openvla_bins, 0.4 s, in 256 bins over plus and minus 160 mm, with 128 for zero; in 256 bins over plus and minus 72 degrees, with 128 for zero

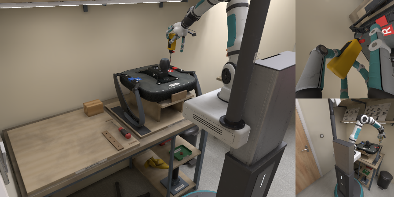R 164 -400 1530, -43 38 82, -81 25 -54, 40, tips 0 -31 144, 96 -31 142, 17 20 145, -17 20 145, -89 -29 145. Base. Camera 791, 2 -89 -46

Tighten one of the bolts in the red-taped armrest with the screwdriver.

128 129 128 128 128 128 41 128 128 128 128 128 128 128 128 128 128 128 128 128 128 128 128 128 128
